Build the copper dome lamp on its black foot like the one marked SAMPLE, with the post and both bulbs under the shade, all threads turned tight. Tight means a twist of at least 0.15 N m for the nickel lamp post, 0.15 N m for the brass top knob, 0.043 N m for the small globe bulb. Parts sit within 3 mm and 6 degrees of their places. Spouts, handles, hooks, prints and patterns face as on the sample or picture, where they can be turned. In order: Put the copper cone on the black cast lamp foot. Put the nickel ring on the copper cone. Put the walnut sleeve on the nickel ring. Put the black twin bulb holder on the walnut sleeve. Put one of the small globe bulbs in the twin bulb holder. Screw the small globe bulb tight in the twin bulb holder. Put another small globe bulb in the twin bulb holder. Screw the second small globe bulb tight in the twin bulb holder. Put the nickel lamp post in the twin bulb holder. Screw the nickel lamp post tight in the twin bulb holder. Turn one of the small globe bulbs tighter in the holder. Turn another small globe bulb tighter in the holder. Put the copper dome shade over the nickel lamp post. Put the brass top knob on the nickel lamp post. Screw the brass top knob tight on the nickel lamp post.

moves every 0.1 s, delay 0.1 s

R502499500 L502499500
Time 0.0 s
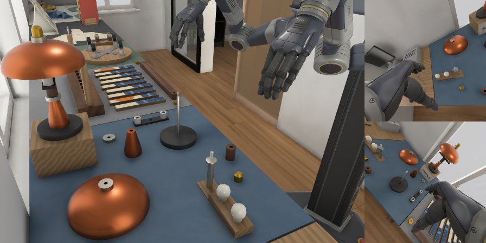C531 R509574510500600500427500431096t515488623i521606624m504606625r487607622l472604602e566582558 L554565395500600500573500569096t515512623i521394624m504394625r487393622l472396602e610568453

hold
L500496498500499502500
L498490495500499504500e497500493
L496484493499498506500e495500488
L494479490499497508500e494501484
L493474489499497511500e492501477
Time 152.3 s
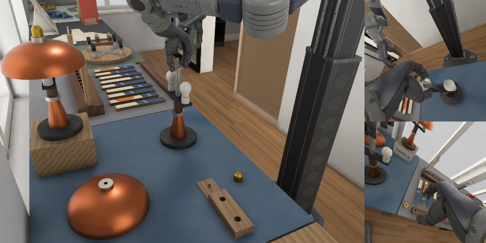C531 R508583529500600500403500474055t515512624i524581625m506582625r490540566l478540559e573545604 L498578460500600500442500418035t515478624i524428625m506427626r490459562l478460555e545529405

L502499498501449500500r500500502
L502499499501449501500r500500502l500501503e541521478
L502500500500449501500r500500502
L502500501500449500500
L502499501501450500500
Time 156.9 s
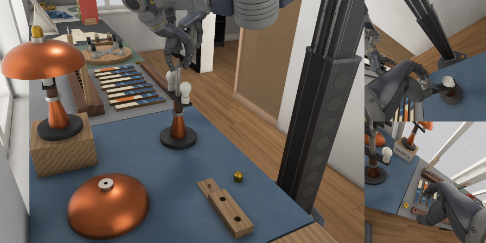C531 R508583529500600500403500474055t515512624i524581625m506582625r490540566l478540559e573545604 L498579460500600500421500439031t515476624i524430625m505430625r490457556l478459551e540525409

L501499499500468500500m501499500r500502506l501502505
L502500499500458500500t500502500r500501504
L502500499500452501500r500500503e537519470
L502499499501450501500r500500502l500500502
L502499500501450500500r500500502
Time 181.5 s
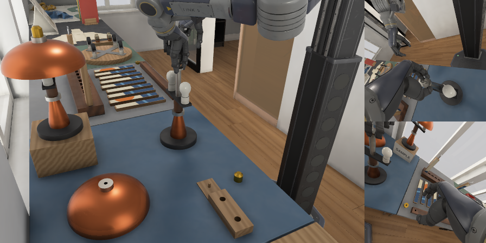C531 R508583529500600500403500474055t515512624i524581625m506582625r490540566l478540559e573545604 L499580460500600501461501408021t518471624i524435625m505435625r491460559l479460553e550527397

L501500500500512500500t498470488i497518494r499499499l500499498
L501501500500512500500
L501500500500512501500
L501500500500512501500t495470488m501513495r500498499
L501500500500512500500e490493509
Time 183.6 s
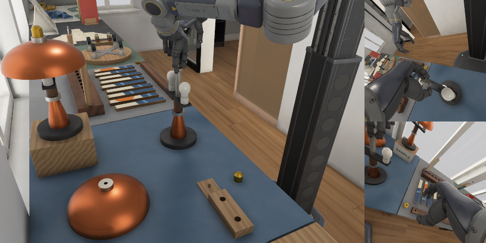C531 R509583529500600500403500474055t515512624i524581625m506582625r490540566l478540559e573546604 L499579460500600500474500403026t515474624i524433626m506432626r490460565l479461559e553529395

Lt501494499i499505499m500504499
Lt502482495i498510497m500509497r500500497l500500498
Lt502472489i498516495m499515494l501500497
L501500500500501501500t503470488i498518494m499515494r500500497
Lt502470488i497518494m500516494r500500497l501499497
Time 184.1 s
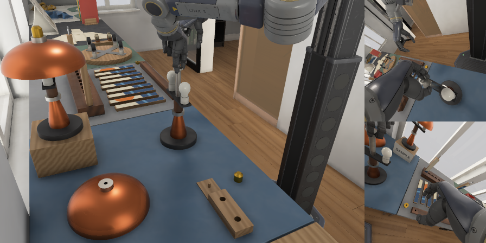C531 R508583529500600500403500474055t515512624i524581625m506582625r490540566l478540559e573546604 L499579460500600500476500403022t516471624i524435626m506433625r490460564l479461558e553529394

L501499500500502500500r500500497
L501500500500503500500r500500497l500500498
L501500500500505500500r500500497l500500498
L501500500500507500500
L501501500500509500500r500499497l500499498
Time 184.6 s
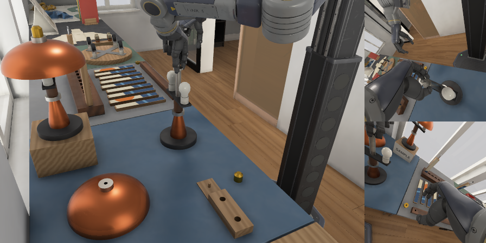C531 R508583529500600500403500474055t515512624i524581625m506582625r490540566l478540559e573546604 L499579460500600500470500405021t517471624i524435626m506434625r490460559l479460554e552529395

L501501500500511500500
L501501500500512500500
L500501500500512500500t498469487r499499499l500499499e489493509
L501501500500512500500
L501501500500512500500
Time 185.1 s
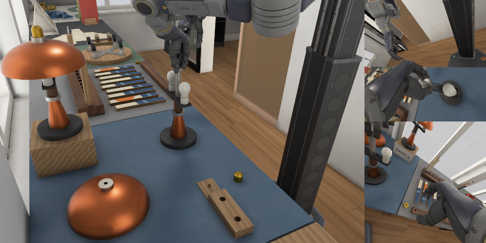C531 R508583529500600500403500474055t515512624i524581625m506582625r490540566l478540559e573545604 L498579460500600501451501413021t520471624i524435626m506435625r490458557l478459552e548527399

L501501500500512500500t495470487r500499499
L501501500500512500500
L501501500500513501500
L501501500500513501500
L501501500500512500500t492470488m500513495l500500499
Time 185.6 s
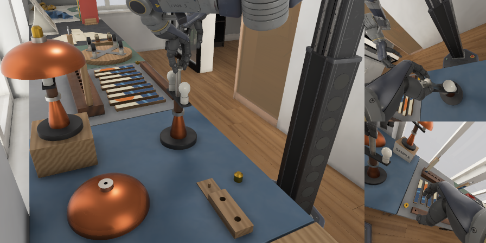C531 R508583529500600500403500474055t515512624i524582625m506582625r490540566l478540559e573545604 L498580460500600501433501425020t521470624i523435626m506435625r490457556l478458551e543525404

L501501500499512500500
L501501500499511500500t490471488
L501500501500509500500t497478492i499514495m500510496
L500500501t497492498i500504499m500504499
Lt500501500i500498500m500500499e497495502
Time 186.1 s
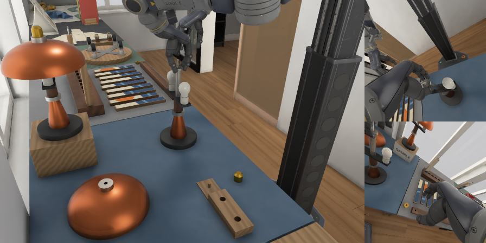C531 R509583529500600500403500474055t515512624i524581625m506582625r490540566l478540559e573545604 L499580460500600501421501438020t522470624i524436625m506435625r490457556l478458551e540523408

Lt499502500i499496500m500498499
Lt499503500i499496500m500497500
Lt499504500i499496500m500497500
Lt496508500i500494500m500494500r500501504l501502502
Lt494506500i500496500m500496500l501502505
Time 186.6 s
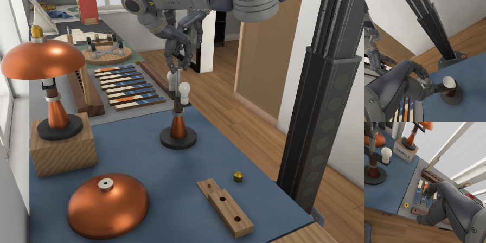C531 R508583529500600500403500474055t515512624i524581625m506582625r490540566l478540559e573545604 L498580460500600501421501439030t522475624i523430626m506431625r490457556l478459551e539522408

Lr500502507l500501504
Lt497501500r500501504l500501506
Lr500500503
L501499500t499500500r500500502
L501498500m501499500r500500502
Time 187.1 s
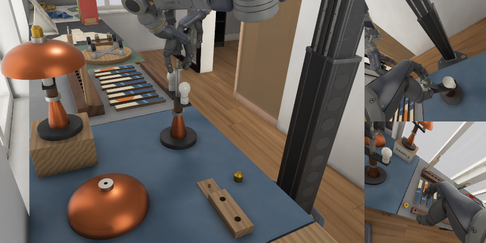C531 R508583529500600500403500474055t515512624i524581625m506582625r490540566l478540559e573545604 L498580460500600501421501439038t516480624i523426626m506427625r490459563l478461558e539522408

Lr500500502l501500501
Lr500500502
hold
hold
L502494499
L502488499500498500500
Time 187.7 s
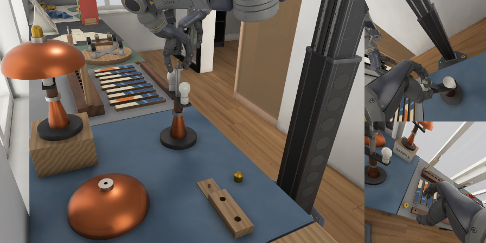C531 R508583529500600500403500474055t515512624i524581625m506582625r490540566l478540559e573545604 L498579460500600501421501439038t516480624i523426626m507426625r490459566l479461560e539522408

L501480499500494500500
L501474500500491500500
L501471500500488500500
L501473498500486500500
L499478493500486500500e506490486
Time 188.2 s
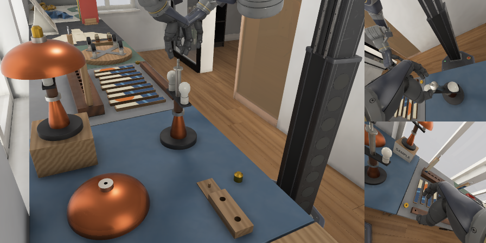C531 R508583529500600500403500474055t515512624i524581625m506582625r490540566l478540559e573545604 L498568460500600500429501429038t516480624i523426626m507426625r490459566l479461560e541519404

L496483487500487500500e507490486
L492489478500486500500e509497487
L488495472500483500500e511499486
L487500468500481500500
L487503467500481500500
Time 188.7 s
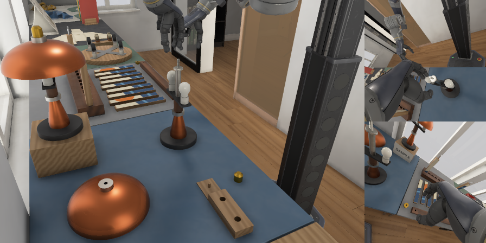C531 R508583529500600500403500474055t515512624i524581625m506582625r490540566l478540559e573545604 L493561450500600500455500411038t516480624i523426626m507426625r490459566l479461560e546516396

L487505468500482500500
L486506468500482500500
L486507469500481501500
L487508469500481501500e510501491
L488509469500482500500
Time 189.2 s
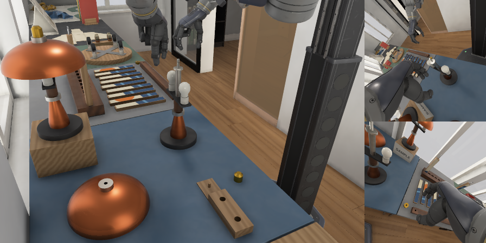C531 R508583529500600500403500474055t515512624i524581625m506582625r490540566l478540559e573545604 L485564432500600501490501401038t516480624i523426626m507426625r490459566l479461560e552518390

L487509469500481500500
L487511470500481500500
L487511470499482500500
L487511470499481500500
L487511471500481501500
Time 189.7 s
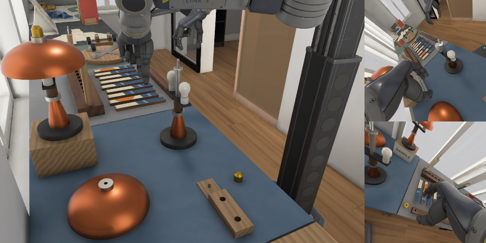C531 R508583529500600500403500474055t515512624i524581625m506582625r490540566l478540559e573545604 L478570415501600501525500403038t516480624i523426626m507426625r490459566l479461560e556520387

L488513471500482501500e503501498
L488514471499482500500
L489513473499482500500
L490514477500483501500
L492513481500486501500
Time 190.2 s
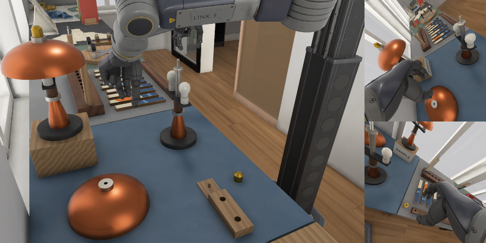C531 R508583529500600500403500474055t515512624i524581625m506582625r490540566l478540559e573545604 L471577401501600501554500416038t516480624i523426626m507426625r490459566l479461560e558521387

L495511486499490500500
L497508492499493500500
L499506497500496501500
hold
L501500500500499500500
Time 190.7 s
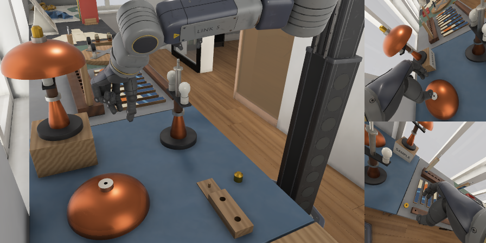C531 R508583529500600500403500474055t515512624i524581625m506582625r490540566l478540559e573545604 L468583394500600501568501427038t516480624i523426626m507426625r490459566l479461560e558523387

hold
hold
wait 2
L502498501
L501498502
hold
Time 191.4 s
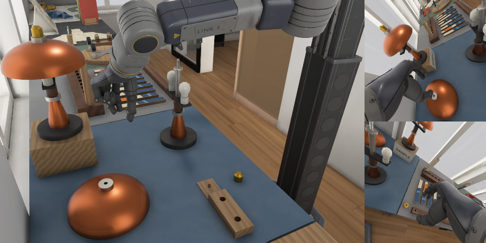C531 R508583529500600500403500474055t515512624i524581625m506582625r490540566l478540559e573545604 L468583394500600501569500427038t516480624i523426626m507426625r490459566l479461560e558523387

hold
hold
B499503497
B495511489
B491523477
B487534466
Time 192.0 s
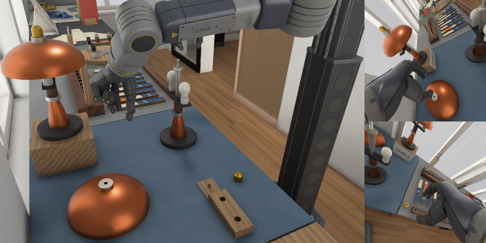C531 R509583529500600499403500476055t515512624i524582625m506582625r490540566l478540559e575545603 L467583395500600500568500426038t516480624i523426626m507426625r490459566l479461560e558523386

B483544457
B480552449
B479558444
B479559442
B479558442
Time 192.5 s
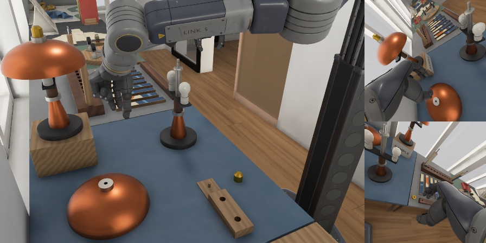C531 R531583522500600500400500492055t515512624i524581625m506582625r490540566l478540559e607546584 L466582397500600501554501416038t516480624i523426626m507426625r490459566l479461560e553524374

B480555445
B481550450
B484542458
B488532468
B492520480
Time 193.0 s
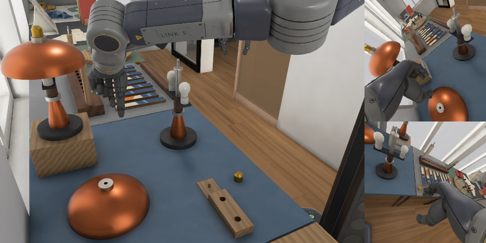C531 R552583511500600500401500512055t515512624i524581625m506582625r490540566l478540559e639546557 L464583401500600501536501407038t516480624i523426626m507426625r490459566l479461560e545523362

B496509491
hold
hold
hold
hold
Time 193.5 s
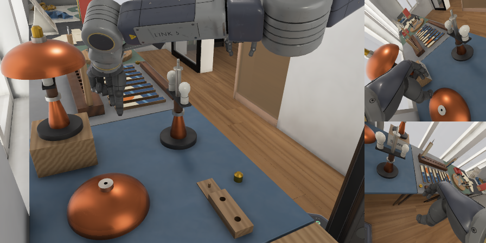C531 R555583509500600500401500516055t515512624i524581625m506582625r490540566l478540559e645545551 L463583403501600500533500406038t516480624i523426626m507426625r490459566l479461560e543523359

hold
hold
hold
hold
hold
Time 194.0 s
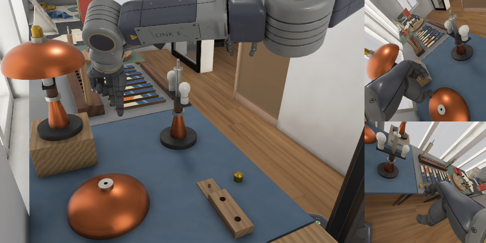C531 R556583508500600500401500516055t515512624i524581625m506582625r490540566l478540559e645545551 L464583402500600501533500406038t516480624i523426626m507426625r490459566l479461560e543523359

R499496498t500504500i500496500m500497500
R497492493500498500500i499498500m500498500
R491489486501494500500t501509499i499496500m500496499r500500499l501500499
R484487480502491500500t500501500i500499500m500499500r500500501l500499500
R478488475502486500500t500507500i500495500m500496500r500500499l500500499
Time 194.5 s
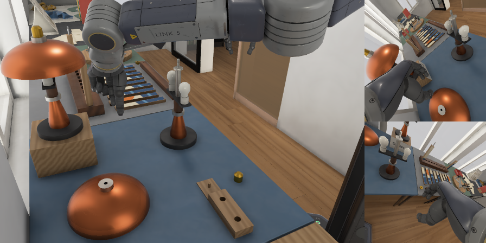C531 R553580506500600500401500512048t515517624i523579625m506579625r490540566l479540559e639547551 L464583402500600501533500406038t516480624i523426626m507426625r490459566l479461560e543523359

R475490472502483500500t500498500i500499500m500499500r500500501l500500501
R475491470502482500500m500499500
R475491468502481501500t500497500
R475491468502481501500e452488499
R475492468502481501500e453486497
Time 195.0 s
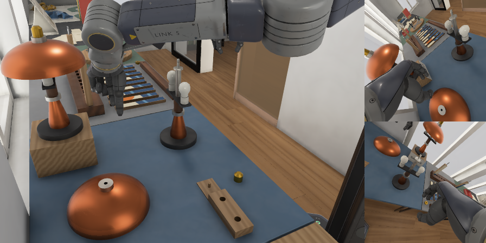C531 R540575490500600504402501481045t515517624i523577625m506577625r490540566l479539560e614548551 L463583402500600501533500406038t516480624i523426626m507426625r490459566l479461560e543523359

R475494468502481501500e456486494
R475495469502481502500e460486491
R474496469502482502500e462485489
R474497469502482502500
R475498469502481502500
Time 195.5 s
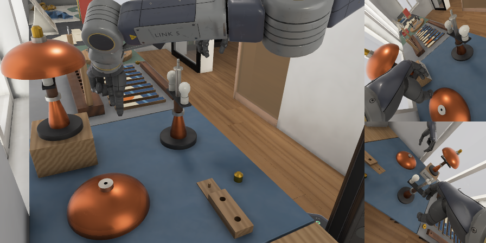C531 R525572473496600508415501448045t515517624i523577625m506577625r490540566l479539560e590539547 L463583402500600501533500406038t516480624i523426626m507426625r490459566l479461560e543523359

R475499469501481502500
R475501469501482502500
R476503470501482503500
R478507473501482503500e477490479
R481512477501484502500
